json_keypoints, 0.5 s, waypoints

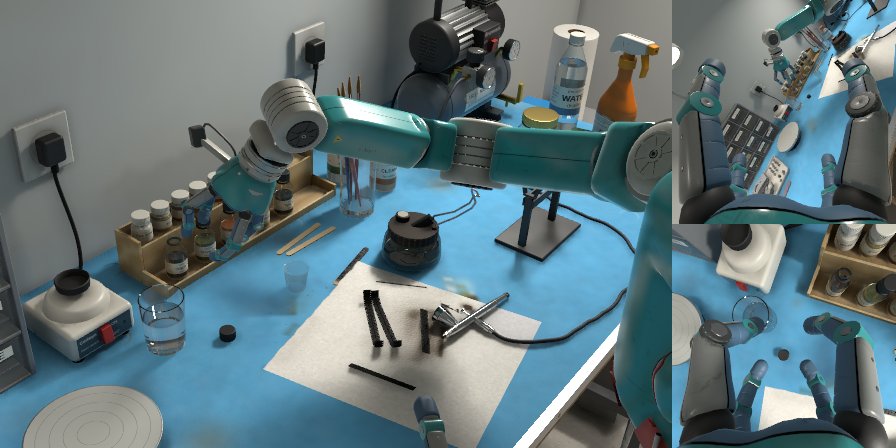R 567 -471 153, 52 -9 -85, -82 -33 -46, 53, tips 0 -33 123, 33 0 123, 0 33 123, -33 0 123. L 402 82 293, 12 -99 -7, -99 -11 -10, 126, tips 0 73 123, 73 0 123, 0 -73 123, -73 0 123. Camera 506 482 787, -9 -83 -55, -100 10 2
{"right": {"points": [505.3, -459.8, 254.8, 597.5, -458.9, 169.7, 537.1, -483.1, 135.7], "thumb": [0.0, -33.5, 123.1], "index": [33.4, 0.0, 123.3], "middle": [0.0, 33.4, 123.3], "ring": [-33.4, 0.0, 123.3]}, "left": {"points": [387.7, 200.9, 301.5, 329.8, 73.9, 285.6, 474.2, 90.2, 300.6], "thumb": [0.0, 72.7, 123.1], "index": [72.8, 0.0, 123.1], "middle": [0.0, -72.8, 123.1], "ring": [-72.8, 0.0, 123.1]}}

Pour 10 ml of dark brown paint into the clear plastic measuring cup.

{"right": {"points": [525.2, -478.7, 243.0, 610.4, -519.4, 160.2, 544.0, -529.4, 129.7], "thumb": [0.0, -34.1, 122.8], "index": [33.7, 0.0, 123.3], "middle": [0.0, 33.7, 123.3], "ring": [-33.7, 0.0, 123.3]}, "left": {"points": [387.3, 201.0, 301.6, 329.4, 74.0, 285.6, 473.8, 90.3, 300.7]}}
